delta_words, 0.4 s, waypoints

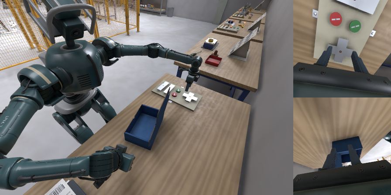R -59 564 258, 23 83 51, -92 2 38, 34. L 337 594 789, -1 100 2, 52 -1 86, 56. Base. Camera 697, 3 67 74, 100 -5 0

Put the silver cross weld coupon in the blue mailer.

R right 0 L right 1 down 69 away 4 cw 1 B500500500
